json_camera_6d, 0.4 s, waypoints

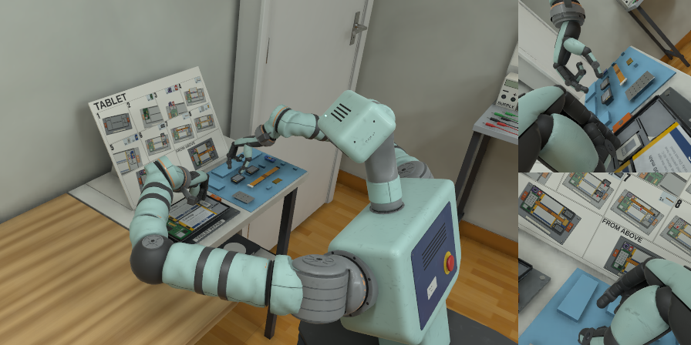R -68 -13 1471, -31 93 21, -79 -37 49, 16, tips 13 20 104, 13 59 105, 5 37 62. L -151 66 1369, 8 68 73, -51 65 -56, 0, tips 18 -37 67, 14 -40 105, 5 -37 62. Base. Camera 814, 10 -85 -52
{"right": {"position": [-0.068, -0.013, 1.471], "rotation": [-0.530, 0.017, -0.848, -0.791, -0.372, 0.486], "gripper": 0.016, "thumb": [0.013, 0.020, 0.104], "index": [0.013, 0.059, 0.105], "middle": [0.005, 0.037, 0.062]}, "left": {"position": [-0.151, 0.066, 1.369], "rotation": [0.856, 0.330, -0.398, -0.511, 0.655, -0.557], "gripper": 0.000, "thumb": [0.018, -0.037, 0.067], "index": [0.014, -0.040, 0.105], "middle": [0.005, -0.037, 0.062]}, "base": [0.000, 0.000, 0.000]}

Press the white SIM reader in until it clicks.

{"right": {"position": [-0.019, -0.048, 1.542], "rotation": [-0.522, 0.040, -0.852, -0.800, -0.369, 0.473], "gripper": 0.015, "thumb": [0.013, 0.020, 0.104], "index": [0.013, 0.059, 0.106], "middle": [0.005, 0.037, 0.062]}, "left": {"position": [-0.152, 0.082, 1.380], "rotation": [0.857, 0.333, -0.393, -0.510, 0.657, -0.555], "gripper": 0.000, "thumb": [0.018, -0.037, 0.067], "index": [0.014, -0.040, 0.105], "middle": [0.005, -0.036, 0.062]}, "base": [0.000, 0.000, 0.000]}
